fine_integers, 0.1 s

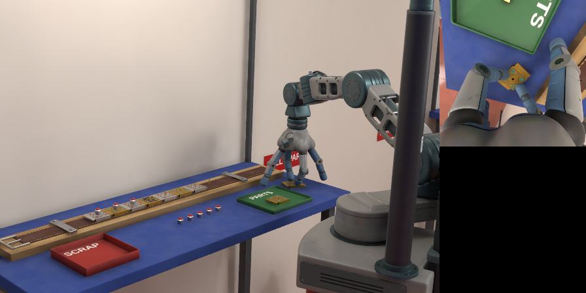R 395 -395 23, 0 0 -100, 74 -67 0, 25, tips 0 -22 155, 99 0 155, 0 22 155, -98 0 156. Base. Camera -378 1567 703, 45 -85 -27, -88 -47 2
39483,-39471,2259,28694,12746,1,2485,0,-2163,15491,9900,0,15546,0,2223,15508,-9770,0,15591,0,0,0

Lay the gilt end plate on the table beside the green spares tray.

39503,-39409,2108,28697,12773,-22,1001,0,-181,14396,9886,0,15555,0,-790,13602,-9787,0,15531,3,0,-4
